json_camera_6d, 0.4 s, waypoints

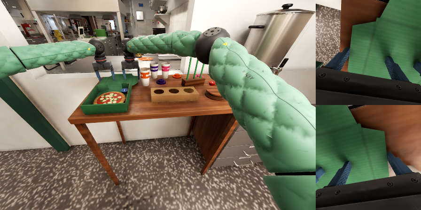R -193 -204 787, -3 80 60, 99 -4 10, 89. L -372 -192 771, 2 80 60, 99 -8 7, 89. Base. Head 2 36. Camera 334, 0 -80 -60
{"right": {"position": [-0.193, -0.204, 0.787], "rotation": [-0.101, -0.595, 0.797, 0.995, -0.038, 0.097], "gripper": 0.089}, "left": {"position": [-0.372, -0.192, 0.771], "rotation": [-0.105, -0.594, 0.798, 0.994, -0.075, 0.075], "gripper": 0.089}, "base": [0.000, 0.000, 0.000], "head": [0.042, 0.628]}

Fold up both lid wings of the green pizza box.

{"right": {"position": [-0.192, -0.207, 0.781], "rotation": [-0.101, -0.595, 0.797, 0.994, -0.024, 0.108], "gripper": 0.086}, "left": {"position": [-0.373, -0.197, 0.765], "rotation": [-0.104, -0.591, 0.800, 0.994, -0.086, 0.066], "gripper": 0.086}, "base": [0.000, 0.000, 0.000], "head": [0.041, 0.628]}
